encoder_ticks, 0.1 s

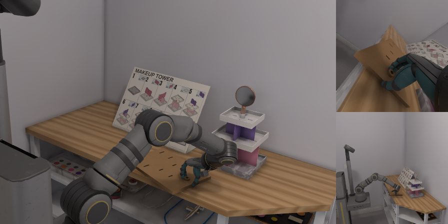R joints 13 45 -9 78 56 76 -122, 539 -23 19, 5 19 -98, 21 96 20, 37, tips 13 14 104, 18 63 105, 3 65 105. Torso joints 459. Base. Camera -531 -615 736, 78 51 -36, 57 -82 6
2199,2564,1947,2931,2690,2915,665,37,13,14,104,18,63,105,3,65,105,459,0,0,2048

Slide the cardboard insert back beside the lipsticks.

2198,2564,1947,2933,2689,2913,664,23,14,27,103,18,57,104,4,61,104,459,-2,50,2048
